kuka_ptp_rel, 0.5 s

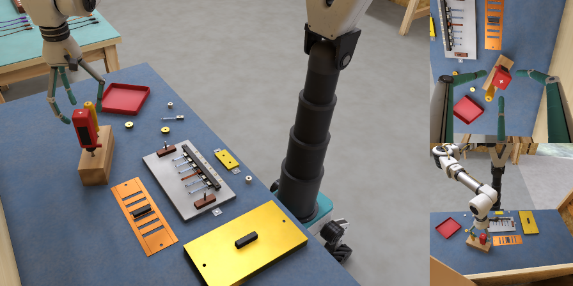R joints 90 33 -97 75 92 -83 73, 693 -234 236, 0 0 -100, 85 -53 0, 78, tips 0 -46 199, 39 23 200, -39 22 199. Torso joints 534. Base. Camera 884 592 808, -45 -59 -67, -79 61 0

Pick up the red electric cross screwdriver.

PTP_REL {A1 -7.42, A2 -1.91, A3 -0.56, A4 -3.96, A5 -4.33, A6 6.21, A7 -1.29}
GRIP(78.4)
